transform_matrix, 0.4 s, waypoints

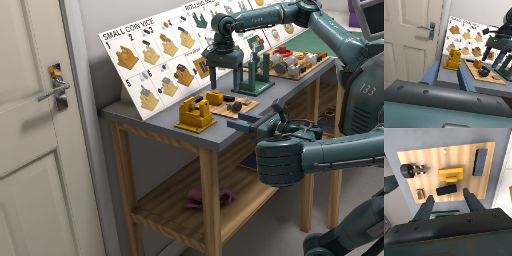R 472 -342 55, 1 1 -100, 92 -39 0, 70. L 428 -46 74, 85 -53 1, -53 -85 -1, 46. Base. Camera 404 1112 621, 11 -89 -44, -99 -10 -6
right matrix: 0.392 0.920 0.007 0.472 0.920 -0.392 0.010 -0.342 0.012 0.002 -1.000 0.055; gripper: 0.070
left matrix: -0.015 -0.526 0.850 0.428 -0.004 -0.850 -0.526 -0.046 1.000 -0.011 0.011 0.074; gripper: 0.046
base: 0.000 0.000 0.000

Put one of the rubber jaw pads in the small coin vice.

right matrix: 0.391 0.921 0.002 0.469 0.921 -0.391 0.002 -0.341 0.003 0.001 -1.000 0.021
left matrix: -0.016 -0.526 0.850 0.428 -0.004 -0.850 -0.527 -0.046 1.000 -0.012 0.011 0.074
